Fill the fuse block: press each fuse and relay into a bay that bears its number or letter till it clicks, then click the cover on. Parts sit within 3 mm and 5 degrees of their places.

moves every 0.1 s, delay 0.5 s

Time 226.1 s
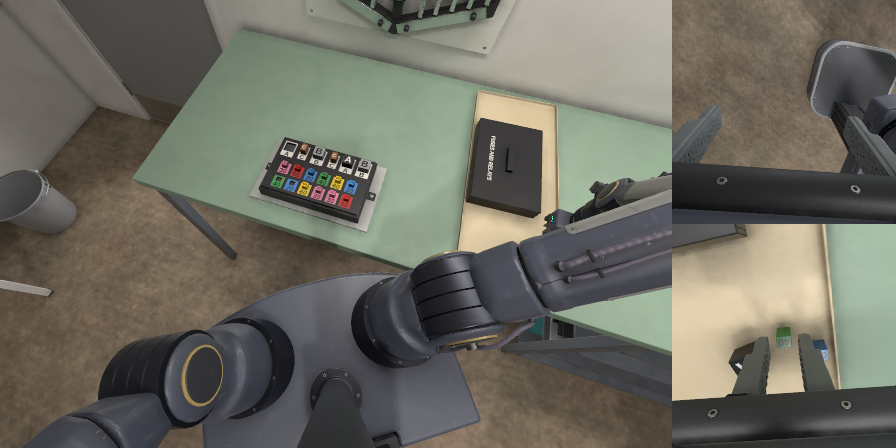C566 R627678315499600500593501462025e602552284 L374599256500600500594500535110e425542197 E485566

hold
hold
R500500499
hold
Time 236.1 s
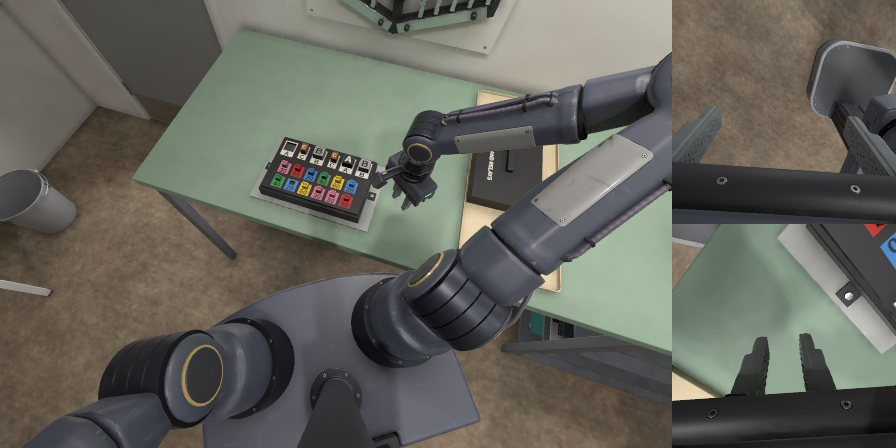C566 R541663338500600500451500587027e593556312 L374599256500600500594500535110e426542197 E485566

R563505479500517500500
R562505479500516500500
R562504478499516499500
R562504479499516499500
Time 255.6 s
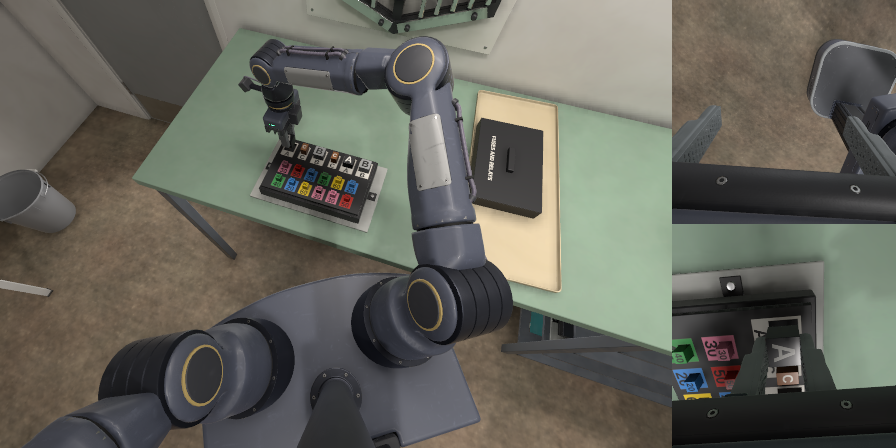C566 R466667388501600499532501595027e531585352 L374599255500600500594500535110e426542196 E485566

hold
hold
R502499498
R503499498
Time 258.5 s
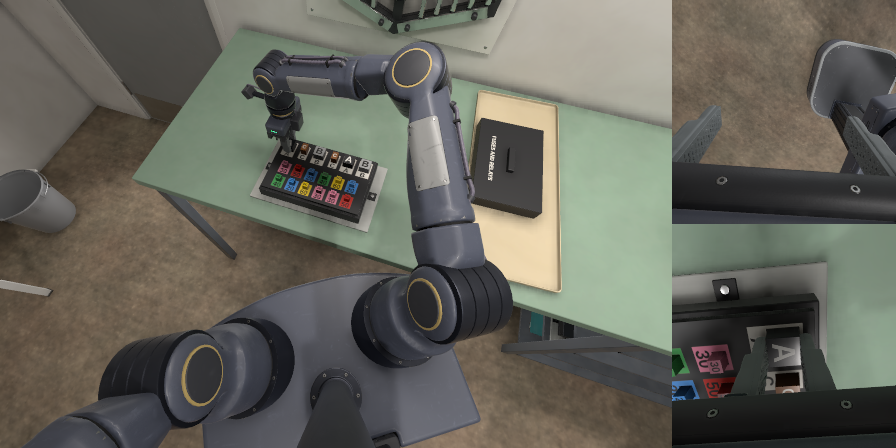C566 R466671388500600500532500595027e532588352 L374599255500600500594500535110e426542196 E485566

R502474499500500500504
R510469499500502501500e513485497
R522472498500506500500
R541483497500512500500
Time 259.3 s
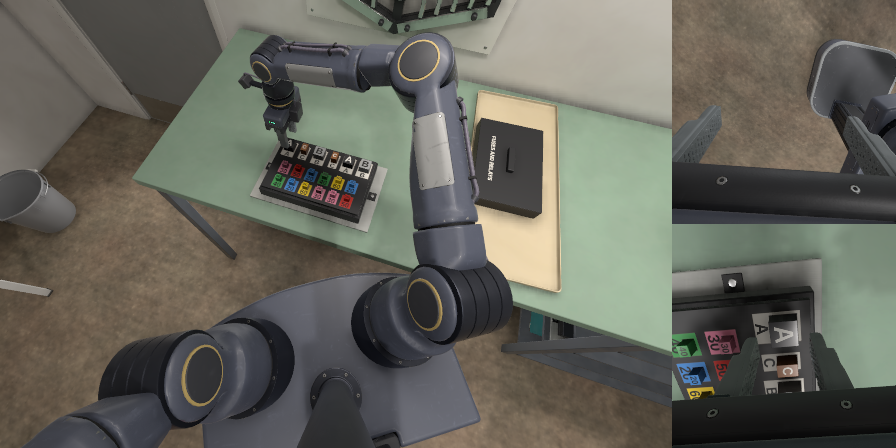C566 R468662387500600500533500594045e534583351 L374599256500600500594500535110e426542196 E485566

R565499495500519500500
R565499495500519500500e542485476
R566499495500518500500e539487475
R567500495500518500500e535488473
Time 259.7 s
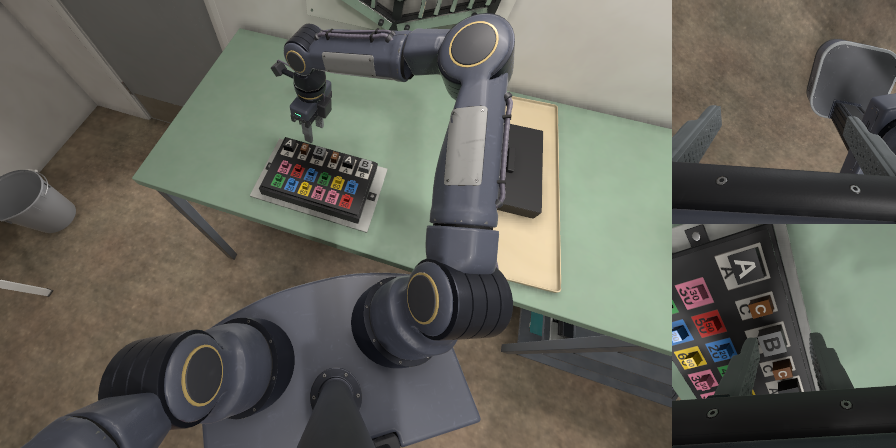C566 R488657386500600500551500586045e551574348 L374599256500600500594500535110e426542196 E485566

R565500495500518500500e530488473
R565500495500519500500e528490473
R565499495500519500500e525491474
R565499495500518500500e522492474
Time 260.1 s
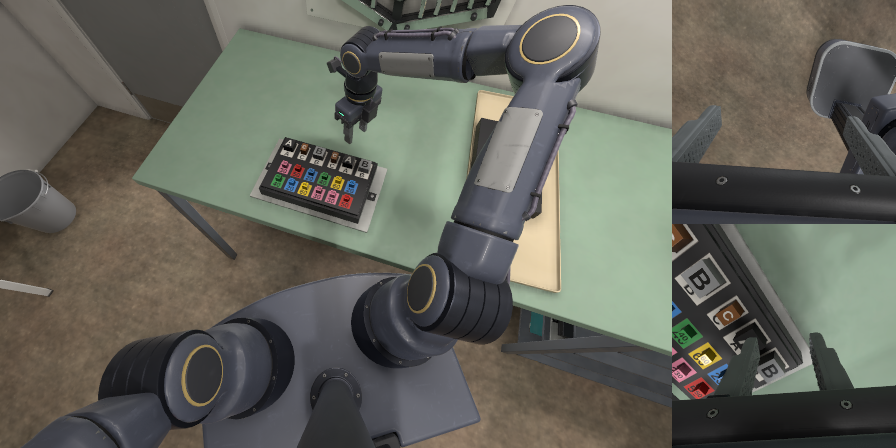C566 R514657385500600500572500569045e570567339 L374599256500600500594500535110e426542196 E485566

R565499495499518500500e519494476
R566499495499519499500e517496478
R566500495500519499500e516498480
R565499495500519500500e515500482
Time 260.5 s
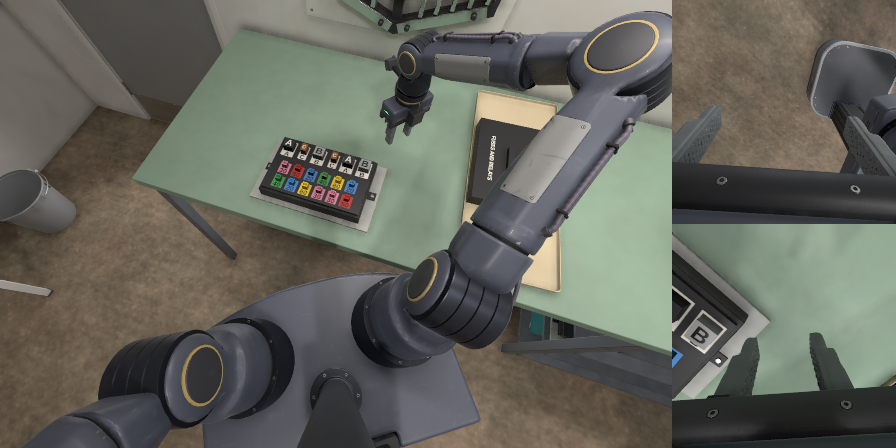C566 R541657383499600500588501547045e584562327 L374599256500600500594500535110e426542197 E485566

R565500495500518500500e515503485
R565500495500518499500e514506488
R563503495500518499500
R563509495500518500500
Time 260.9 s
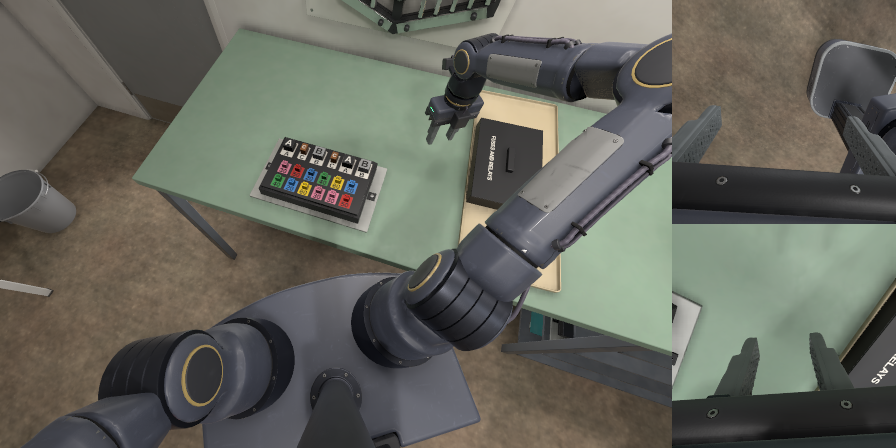C566 R568657381499600499597501523045e592559318 L374599256500600500594500535110e426542197 E485566

R556516496500516500500
R541523496500512500500
R521524498500506499500
R507516499501502499500
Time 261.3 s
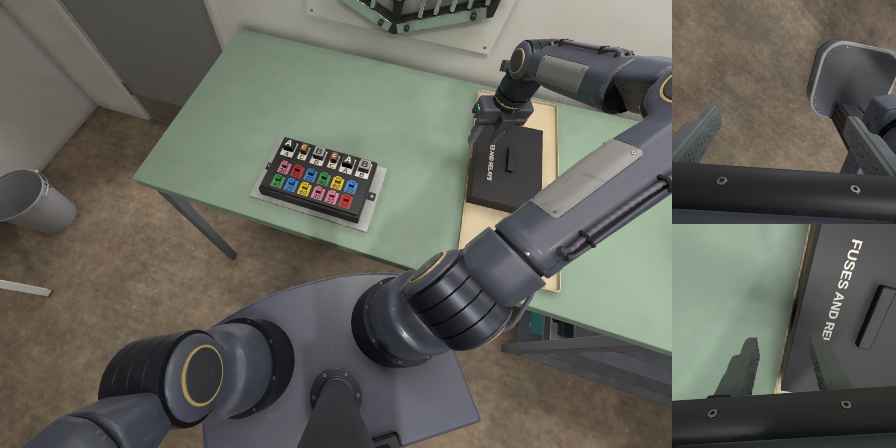C566 R595657379499600500600501496045e598561311 L374599256500600500594500535110e425542197 E485566

hold
hold
hold
hold
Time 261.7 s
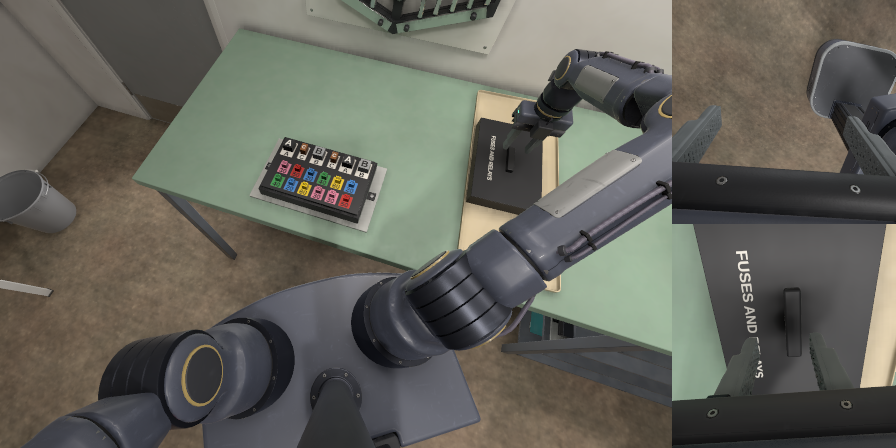C566 R617663378499600500597501474045e603568311 L374599256500600500594500535110e425542197 E485566

hold
R498499500
hold
R498499500
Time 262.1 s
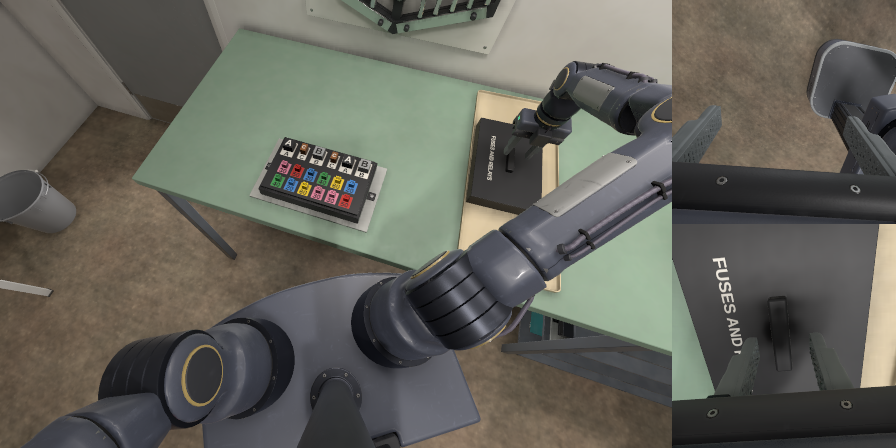C566 R620667378500600500596501472045e604570311 L374599256500600500594500535110e425542197 E485566

hold
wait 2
R499505499
R499511498
R499515498
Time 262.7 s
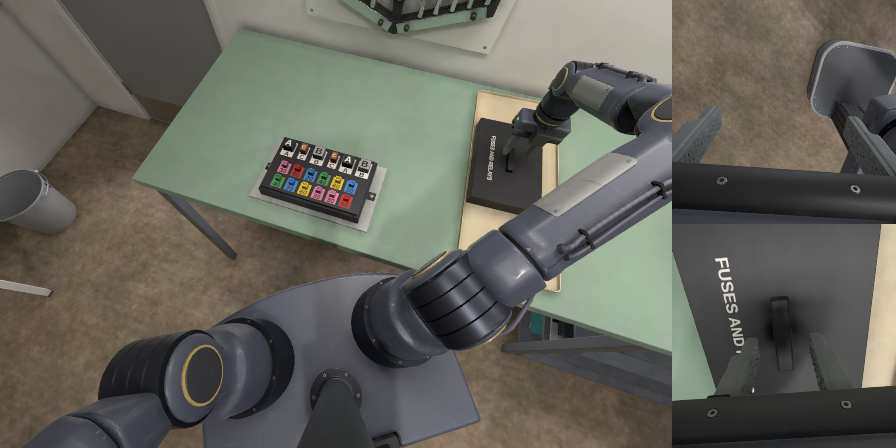C566 R619667378500600500596500472045e604570311 L374599256500600500594500535110e425542197 E485566

R499515499
R499511500
R500506499e504507501
R500502499
hold
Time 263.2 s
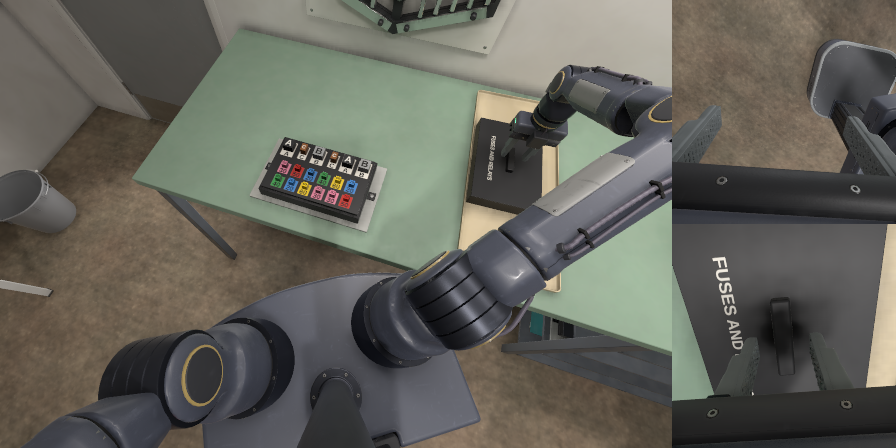C566 R619670378500600500596500472045e605571312 L374599256500600500594500535110e425542197 E485566

hold
R500499499500500500460
R500499499500500500460
R500499499500500500460
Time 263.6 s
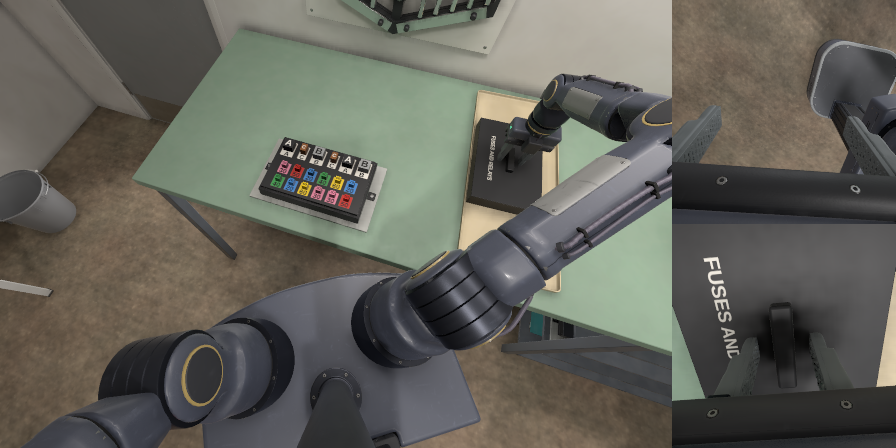C566 R619675377500600500596500472045e606574313 L374599256500600500594500535110e425542197 E485566

hold
R499499500500500500469
hold
R500497500
R500487499
R500473499
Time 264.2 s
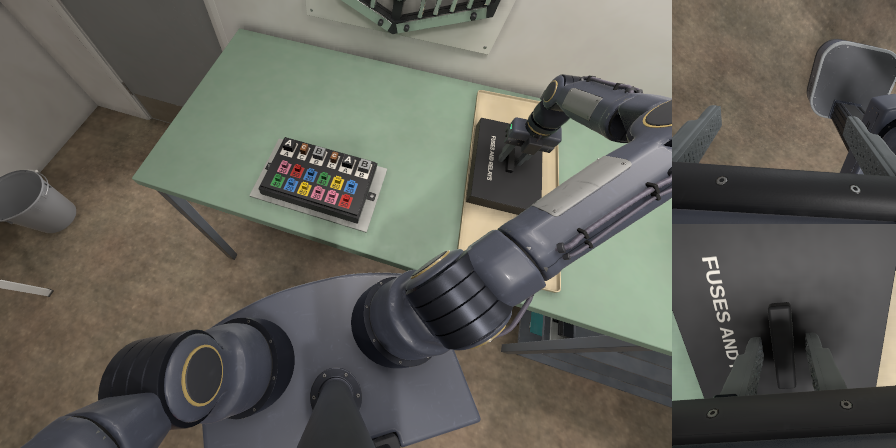C566 R619675378500600500596501472031e606574313 L374599256500600500594500535110e425542197 E485566

R498460499
R493455499500498500500
R481459498500494500500
R468468497500490500500
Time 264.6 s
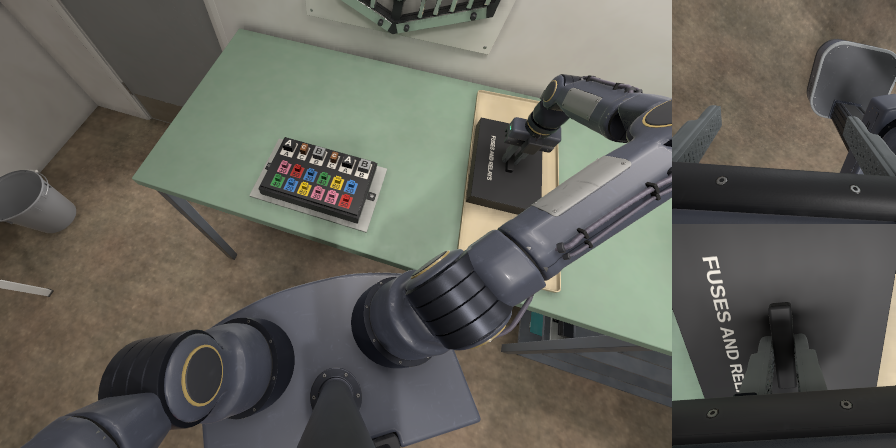C566 R619675378499600500596501472018e606574313 L374599256500600500594500535110e425542197 E485566

R455480496500485500500e489481493
R447491495500483500500
R445498494500482500500
R444498494500482500500
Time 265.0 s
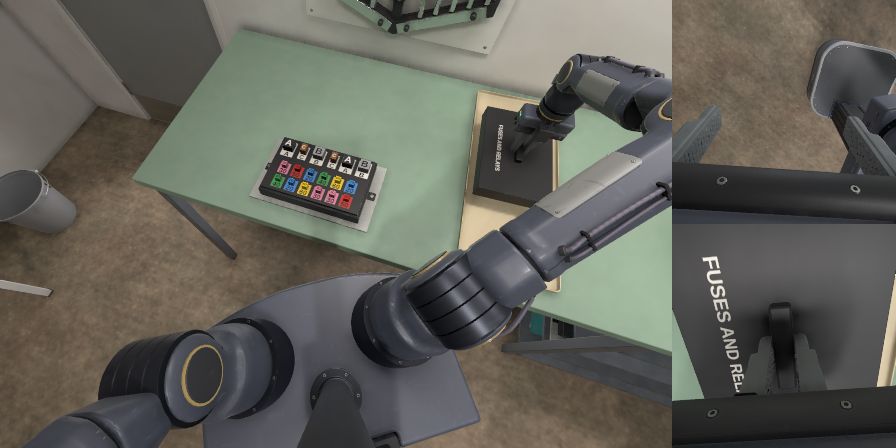C566 R618661377499600500596501473018e603566309 L374599256500600500594500535110e425542197 E485566

R444498495500481500500
R443498495500481501500e491496507
R444499495499482501500e492499509
R446499494499482500500e491500512
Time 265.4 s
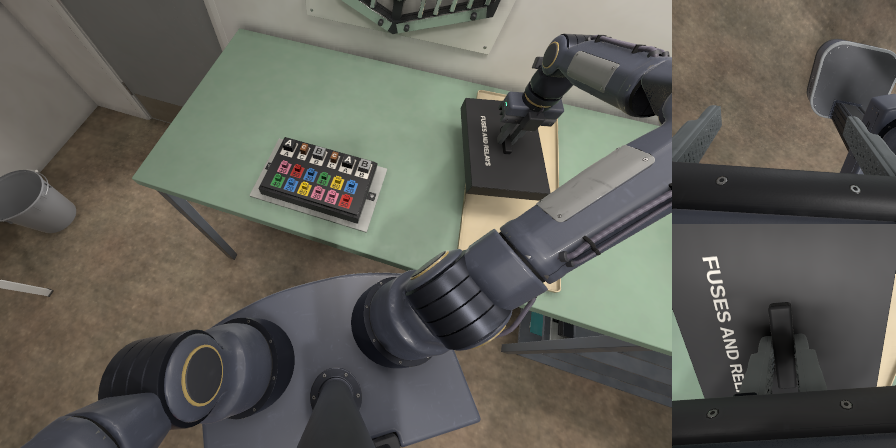C566 R601652376500600500600500492018e598558307 L374599256500600500594500535110e425542197 E485566

R444499494500482500500
R443499494500482501500
R445499495500482501500
R444498494500481500500
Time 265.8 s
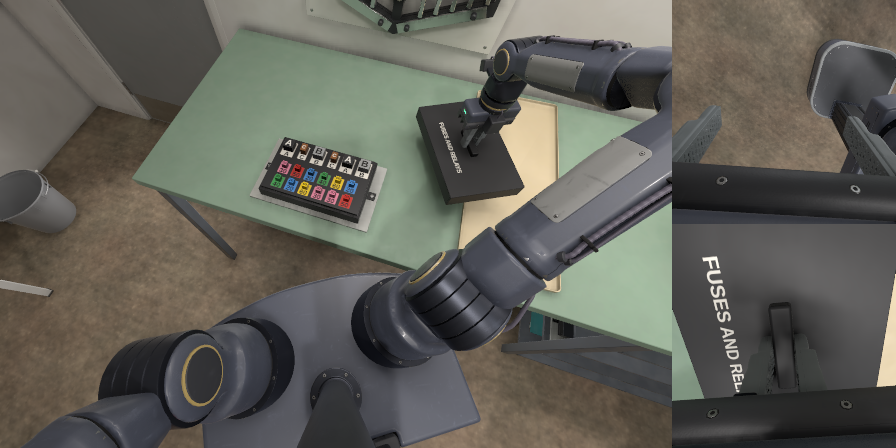C566 R578652374500600500598500519018e593554308 L374599256500600500594500535110e426542197 E485566

R443498494500481500500e485507523
R443499494500482501500e483510525
R444499495500482501500e480511526
R446499495501482500500e476510525
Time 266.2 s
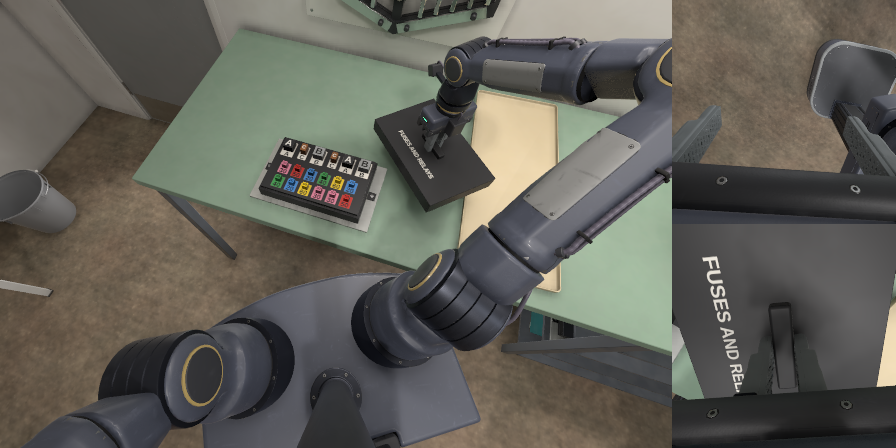C566 R555652372500600500590500543018e589554314 L374599256500600500594500535110e426542197 E485566

R445498495501482500500e473511526
R444498494500481501500
R445499494500482501500
R447500495500482501500
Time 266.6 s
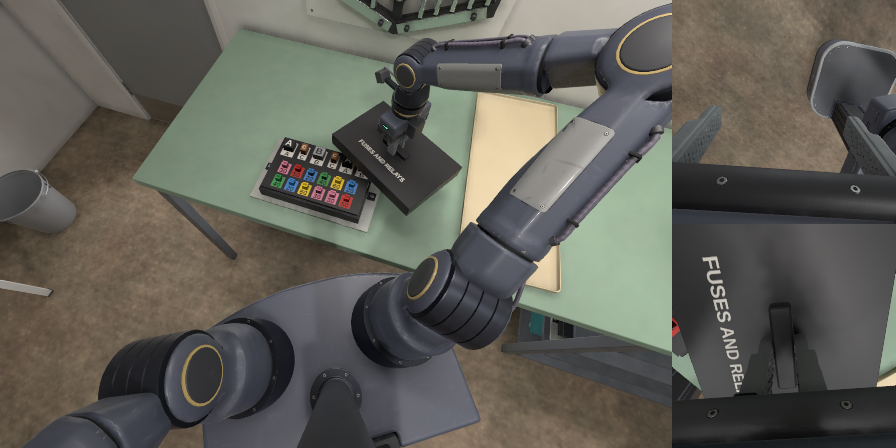C566 R532653370500600499575501566018e582556323 L374599256500600500594500535110e426542197 E485566

R452503495500484500500
R460507495500487500500e471516518
R476513496501492500500
R490516498
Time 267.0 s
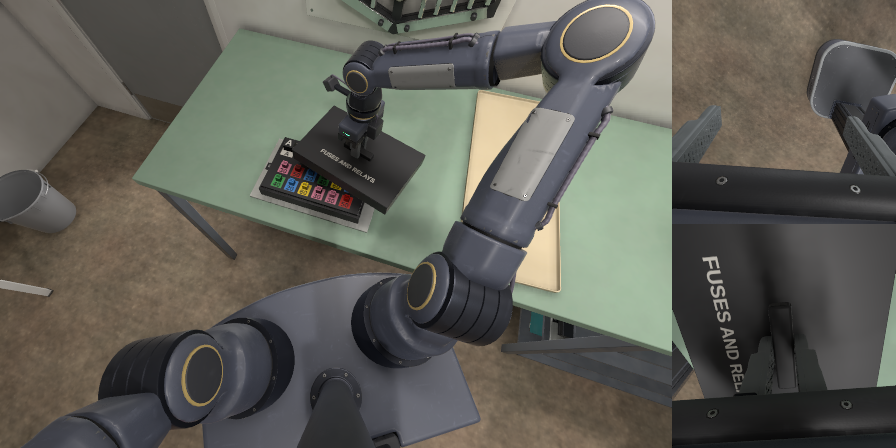C566 R509652368500600499555500583018e572561334 L374599256500600500594500535110e426542196 E485566

R499516499500499501500
R501514499
R502508500
hold
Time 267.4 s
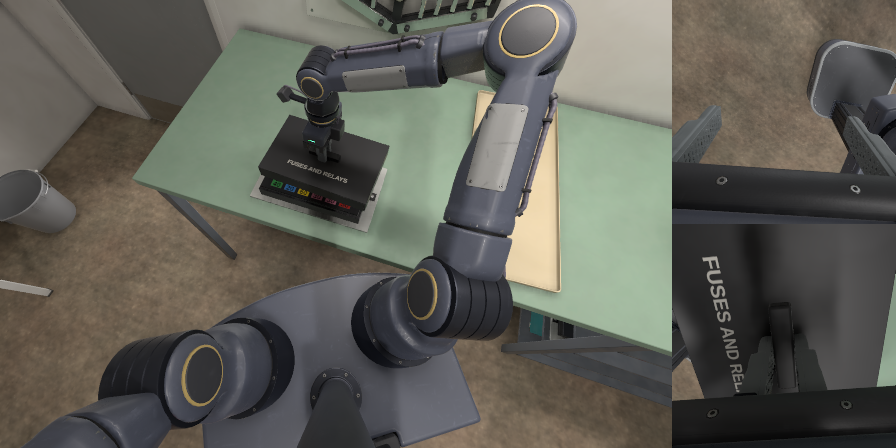C566 R490654366500600499535501594018e558566343 L374599256500600500594500535110e426542196 E485566

R500498499
hold
hold
R501499499
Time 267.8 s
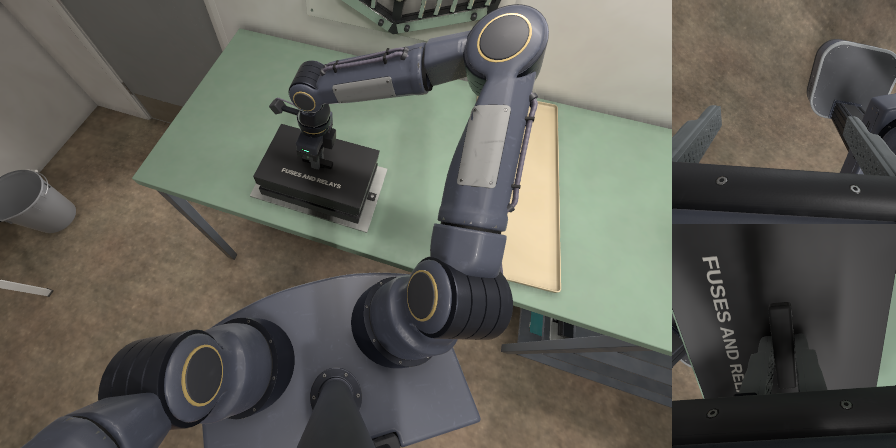C566 R487661366500600499532501595018e555571345 L374599256500600500594500535110e426542196 E485566

hold
R502499499
R502499499
hold
R501499499
hold
R501500499
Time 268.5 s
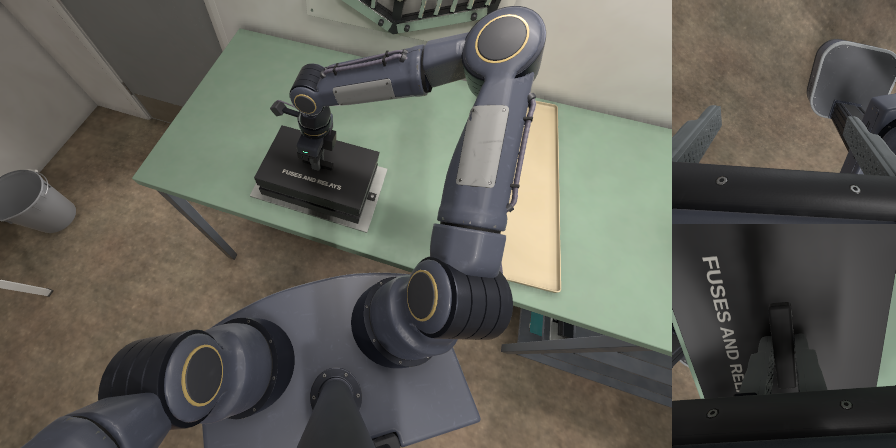C566 R487662366500600499532501595018e555571345 L374599256500600500594500535110e426542196 E485566

R501501499
R501503499
R500505499
R500507499
R501510499
R501512500
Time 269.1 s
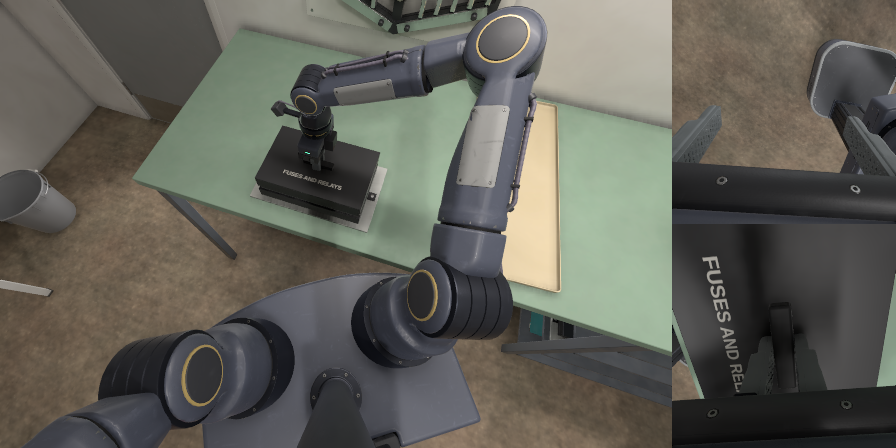C566 R487662366500600499532501595018e555571345 L374599256500600500594500535110e426542196 E485566

R501515499500500500500
R501518499
hold
hold
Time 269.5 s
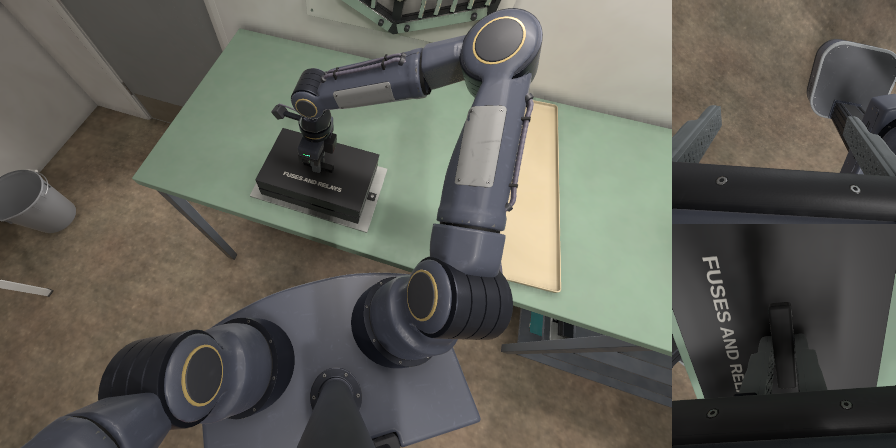C566 R487665366500600499532501595018e555572346 L374599256500600500594500535110e426542196 E485566

R501507499e502506502
R501499499
R501497499
R501496499
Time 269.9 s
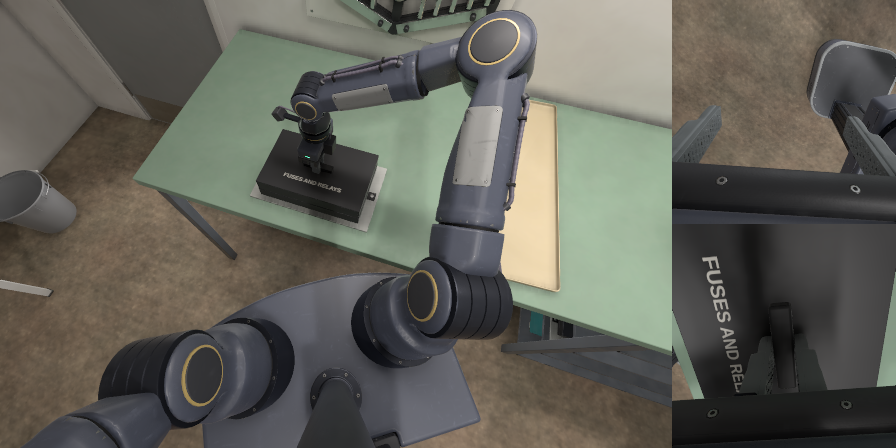C566 R487666367500600500532500595018e554573348 L374599256500600500594500535110e426542197 E485566

hold
hold
R501497499499500500531
hold
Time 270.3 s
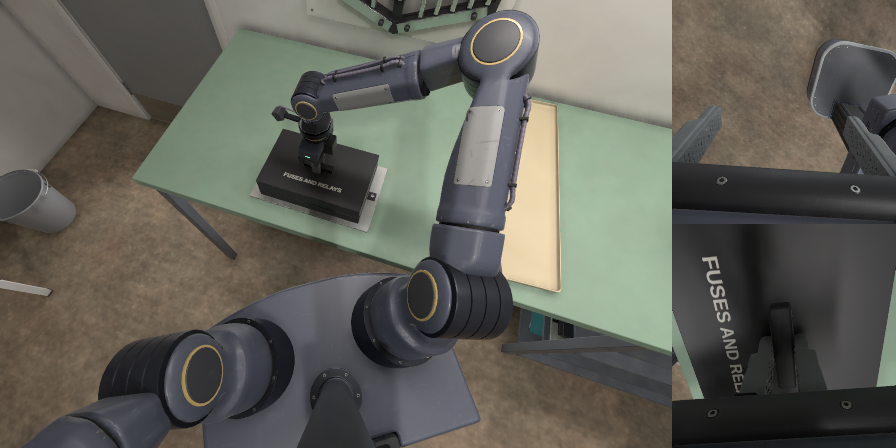C566 R487665366500600500532500595018e555573346 L374599256500600500594500535110e426542196 E485566

hold
hold
hold
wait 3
R501494499
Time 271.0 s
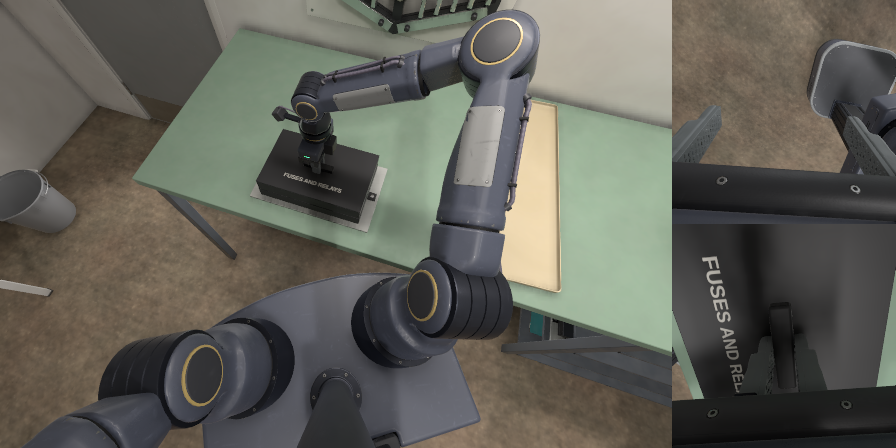C566 R487666366500600500532500595018e555573346 L374599255500600500594500535110e426542196 E485566

R501483499
R502469497
R503457494
R508453486e513475482
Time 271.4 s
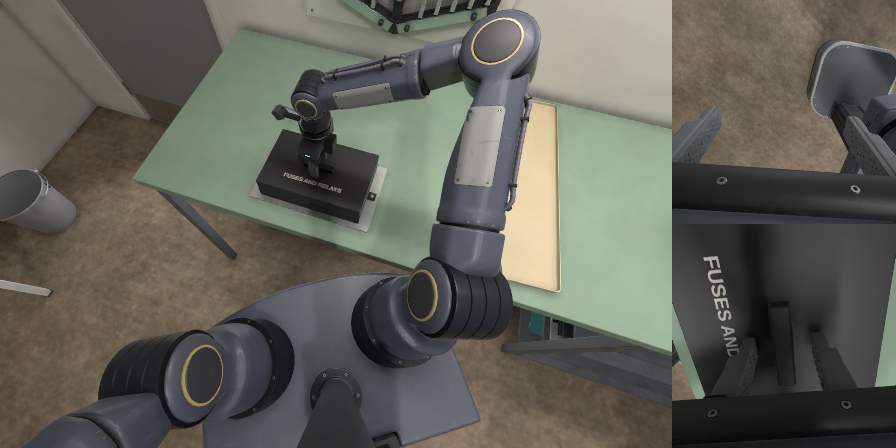C566 R487665366500600499532501595049e555573346 L374599256500600500594500535110e426542196 E485566

R514455476e519473477
R519462468e522472472
R521467464e522472468
R519475467e519476471
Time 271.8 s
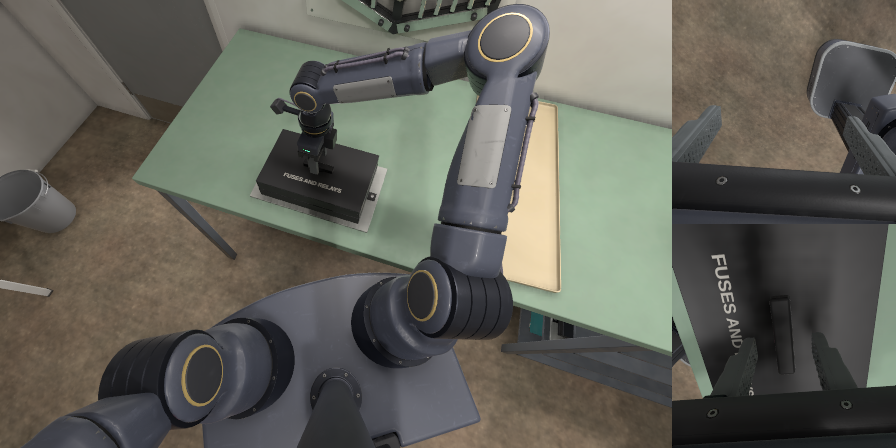C566 R487659366500600499532501595049e556569344 L374599256500600500594500535110e426542196 E485566

R515482474e514482477
R510490484e508490485
R505496492e504496493
Re501500499
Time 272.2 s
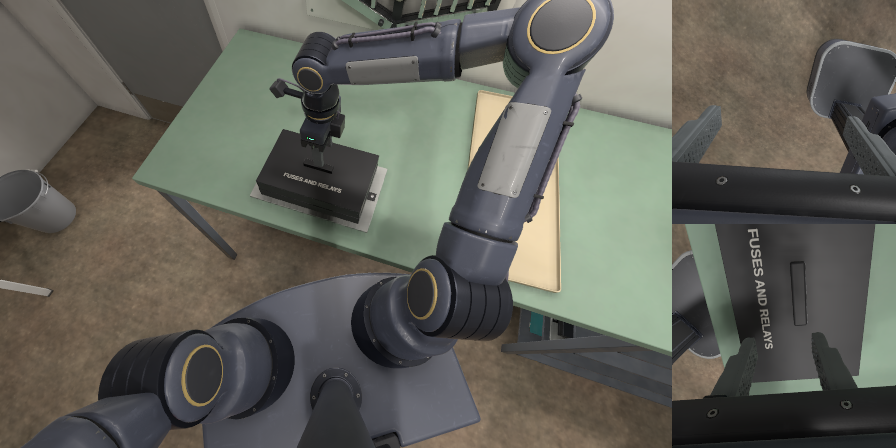C566 R492641357500600500532500595049e563557335 L374599256500600500594500535110e426542196 E485566

hold
hold
hold
hold
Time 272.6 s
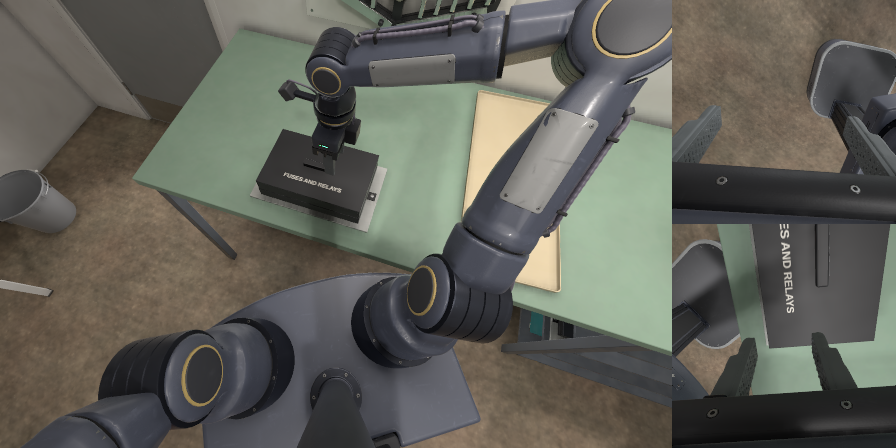C566 R498633347500600500532500595049e569549325 L374599256500600500594500535110e426542197 E485566

hold
hold
hold
hold
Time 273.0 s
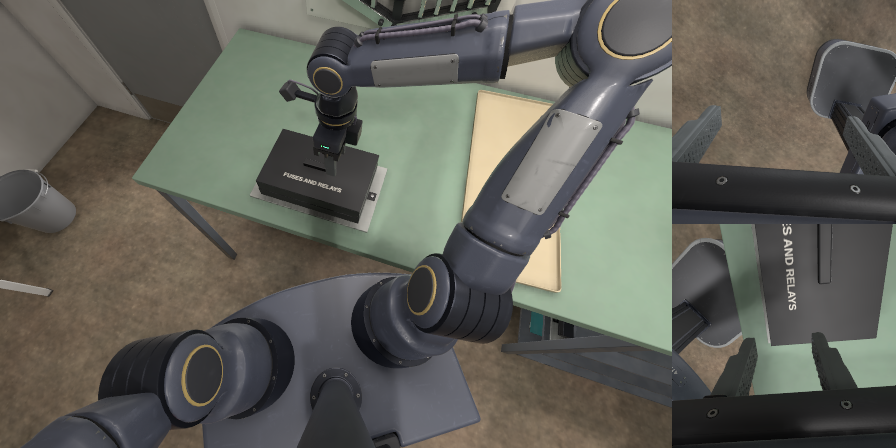C566 R498633346500600499532501595049e569549325 L374599256500600500594500535110e426542197 E485566

hold
hold
hold
hold
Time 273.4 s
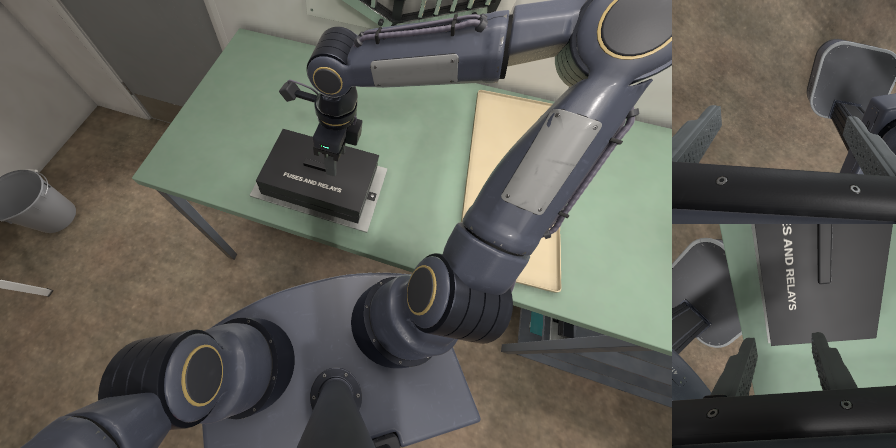C566 R498633346500600499532501595049e569549325 L374599256500600500594500535110e426542197 E485566

hold
hold
hold
hold
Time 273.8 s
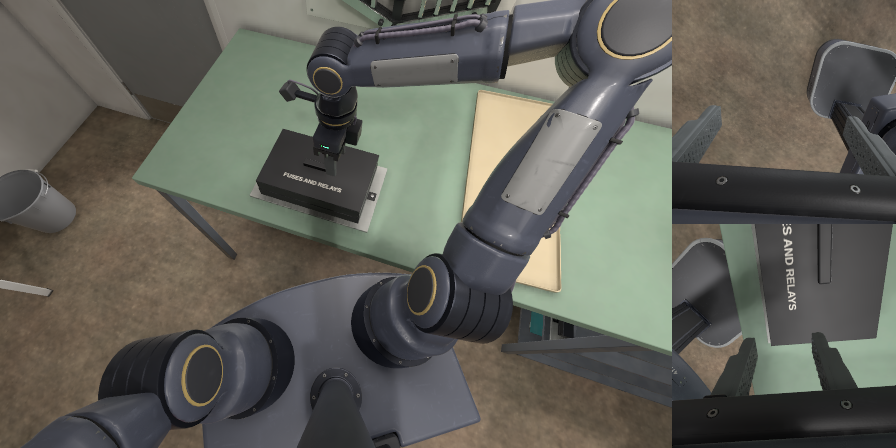C566 R498633346500600499532501595049e569549325 L374599256500600500594500535110e426542197 E485566

done
